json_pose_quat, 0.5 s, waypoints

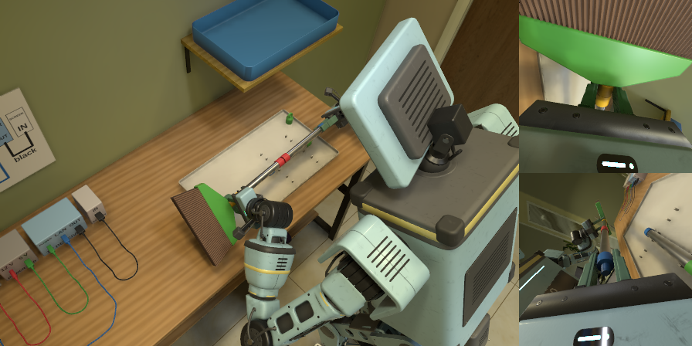R 501 -185 151, -3 100 2, 58 3 -81, 26. L 487 244 163, 78 1 -63, 63 0 78, 26. Base. Camera -15 726 1285, 38 -45 -81, -71 -71 6
{"right": {"position": [0.501, -0.185, 0.151], "rotation": [0.682, -0.665, -0.224, -0.207], "gripper": 0.026}, "left": {"position": [0.487, 0.244, 0.163], "rotation": [0.301, 0.637, 0.639, 0.307], "gripper": 0.026}, "base": [0.000, 0.000, 0.000]}

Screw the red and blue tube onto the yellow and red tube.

{"right": {"position": [0.502, -0.185, 0.150], "rotation": [0.601, -0.591, -0.385, -0.376], "gripper": 0.038}, "left": {"position": [0.486, 0.244, 0.164], "rotation": [0.303, 0.636, 0.640, 0.306], "gripper": 0.000}}
